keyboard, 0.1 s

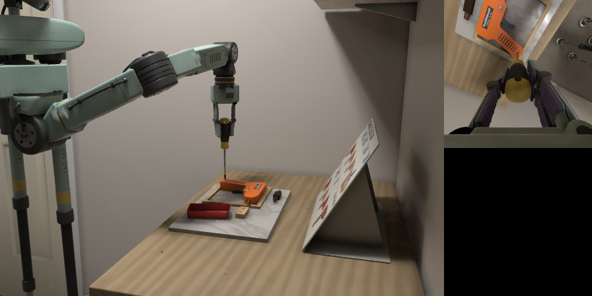R 9 241 1416, 0 100 0, -98 0 -19, 30. Camera 449, 0 21 98, 100 0 0

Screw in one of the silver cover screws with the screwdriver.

> r5 e2 x30
